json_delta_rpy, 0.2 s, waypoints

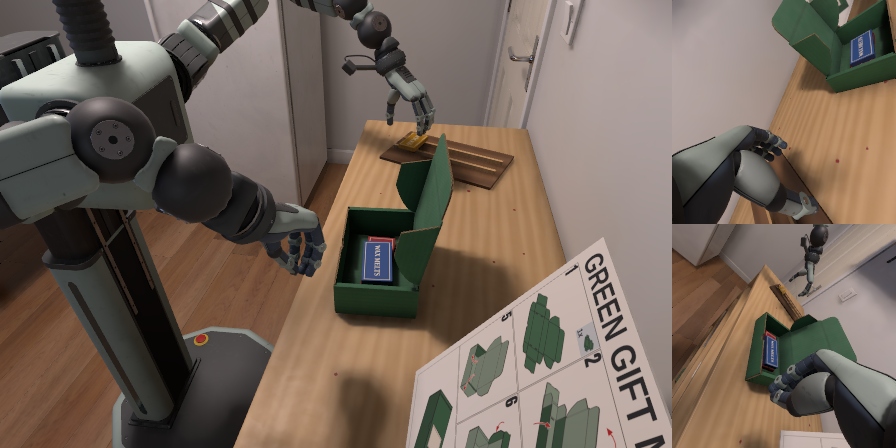R 407 -262 1030, 9 -1 -100, 56 83 4, 0, tips 11 36 103, 19 42 105, 4 43 106, -11 42 102. L 549 215 1011, 1 0 -100, -81 59 -1, 67, tips 13 1 105, 18 -79 105, 4 -79 106, -11 -80 102. Base. Camera 524 -656 1399, -12 79 -60, 99 13 -4

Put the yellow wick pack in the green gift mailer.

{"right": {"position": {"x": 2.0, "y": 2.7, "z": 0.1}, "rotation": {"roll": -0.2, "pitch": 0.1, "yaw": 0.0}, "thumb": {"thumb_x": 0.0, "thumb_y": 2.7, "thumb_z": -0.5}, "index": {"index_x": -0.5, "index_y": -2.7, "index_z": -1.0}, "middle": {"middle_x": 0.1, "middle_y": -1.4, "middle_z": -0.7}, "ring": {"ring_x": 0.0, "ring_y": 0.3, "ring_z": 0.0}}, "left": {"position": {"x": 1.8, "y": 2.7, "z": -1.7}, "rotation": {"roll": -0.2, "pitch": 0.1, "yaw": 0.0}, "thumb": {"thumb_x": 0.1, "thumb_y": -0.2, "thumb_z": 0.0}, "index": {"index_x": 0.0, "index_y": -0.5, "index_z": 0.0}, "middle": {"middle_x": 0.0, "middle_y": -0.2, "middle_z": 0.0}, "ring": {"ring_x": 0.0, "ring_y": -0.2, "ring_z": 0.0}}, "base": {"forward": 12.1, "left": 11.0, "turn_left": 4.7}}
